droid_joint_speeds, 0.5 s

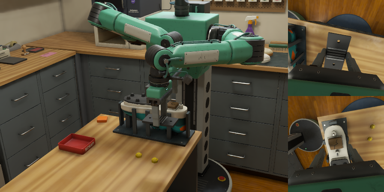R joints 113 -3 -104 86 -65 77 -12, 505 154 1042, 0 1 -100, 100 9 0, 66. L joints 99 29 -93 66 96 -94 -48, 739 220 1049, 1 0 -100, 100 9 1, 57. Torso joints 613. Base. Camera 1653 692 1547, -80 -47 -37, -49 87 -4

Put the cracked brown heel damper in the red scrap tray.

[-0.09, -0.02, -0.08, 0.04, -0.09, -0.10, 0.05, 0.40, 0.00, 0.00, 0.00, 0.00, 0.00, 0.00, 0.00, 0.57, 0.000, 0.000, 0.000, 0.000]
